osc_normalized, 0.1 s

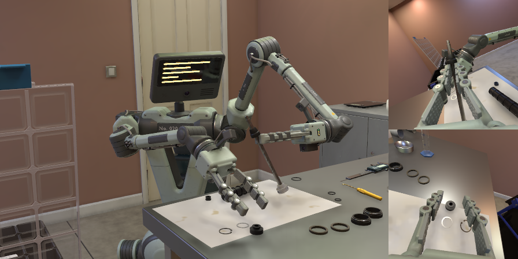R 718 368 63, 53 68 -50, 79 -61 0, 48. L 568 380 176, 66 -75 1, -74 -64 -21, 9. Camera 1610 503 402, -94 -27 -19, -27 96 -3

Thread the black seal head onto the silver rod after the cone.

[0.010, 0.008, -0.059, 0.000, 0.000, 0.000, 0.31, 0.000, 0.000, 0.000, 0.000, 0.000, 0.000, 1.00]
